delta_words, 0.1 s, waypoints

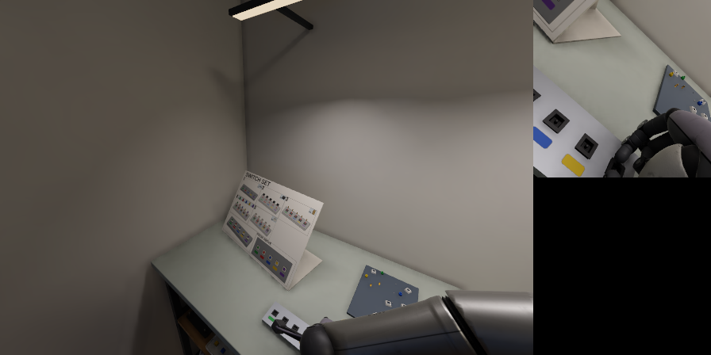R 125 550 289, -11 99 9, 67 0 75, 5, tips 15 25 91, 16 48 92, 6 37 58, -8 34 52. Base. Camera 562, 0 36 93, 100 0 0

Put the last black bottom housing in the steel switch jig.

R up 2 tipnear 1 tipright 1 open 4t500496500i500503500m500500500r500500500 B500500500
